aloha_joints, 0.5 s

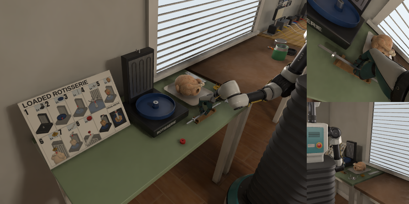R joints -1 9 94 -27 -83 75, 382 -384 853, 0 0 -100, 28 -96 0, 3, tips 15 35 124, 24 54 126, 6 54 125, -10 40 60, -21 40 54. Torso joints 459. Base. Camera 1029 346 1609, -34 -73 -60, -91 42 1
[-0.013, 0.158, 1.643, -0.468, -1.457, 1.314, 0.03, 0.015, 0.035, 0.124, 0.024, 0.054, 0.126, 0.006, 0.054, 0.125, -0.010, 0.040, 0.060, -0.021, 0.040, 0.054, 0.459, 0.000, 0.000, 0.000]

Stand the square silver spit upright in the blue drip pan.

[-0.004, 0.175, 1.738, -0.452, -1.545, 1.265, 0.00, 0.017, 0.050, 0.119, 0.022, 0.045, 0.123, 0.006, 0.049, 0.122, -0.010, 0.041, 0.058, -0.021, 0.041, 0.052, 0.459, 0.000, 0.000, 0.000]
